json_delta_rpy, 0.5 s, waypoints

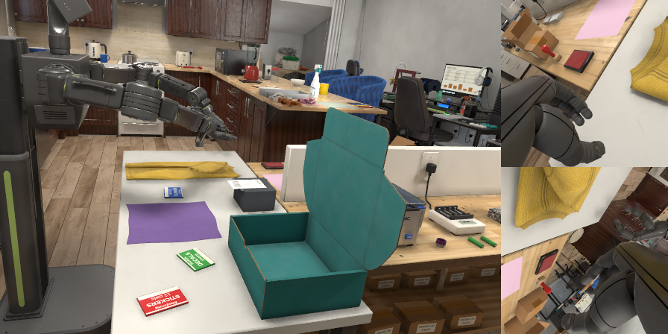R 641 -102 953, 97 -4 -23, -5 94 -35, 25, tips 12 13 105, 13 65 105, 6 36 63, -8 34 55, -18 33 49. L 640 182 877, 0 0 -100, -92 40 0, 28, tips 13 -19 105, 18 -60 105, 4 -60 105, -10 -60 102, -24 -62 92. Base. Camera 296 -1446 1302, 29 90 -31, 96 -27 9

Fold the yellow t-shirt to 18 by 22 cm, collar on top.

{"right": {"position": {"x": -22.8, "y": -66.1, "z": -56.0}, "rotation": {"roll": 24.8, "pitch": 61.1, "yaw": -49.2}, "thumb": {"thumb_x": 0.1, "thumb_y": 0.2, "thumb_z": 0.0}, "index": {"index_x": 0.1, "index_y": -0.3, "index_z": 0.0}, "middle": {"middle_x": 0.0, "middle_y": -0.1, "middle_z": 0.0}, "ring": {"ring_x": 0.0, "ring_y": 0.0, "ring_z": -0.8}, "little": {"little_x": 0.3, "little_y": 0.1, "little_z": -0.5}}, "left": {"position": {"x": 0.2, "y": 0.3, "z": 0.3}, "rotation": {"roll": 0.0, "pitch": 0.0, "yaw": 0.1}, "thumb": {"thumb_x": 0.1, "thumb_y": 0.2, "thumb_z": 0.0}, "index": {"index_x": 0.0, "index_y": 0.8, "index_z": 0.1}, "ring": {"ring_x": 0.0, "ring_y": -0.5, "ring_z": 0.0}, "little": {"little_x": 0.0, "little_y": 0.1, "little_z": 0.0}}}
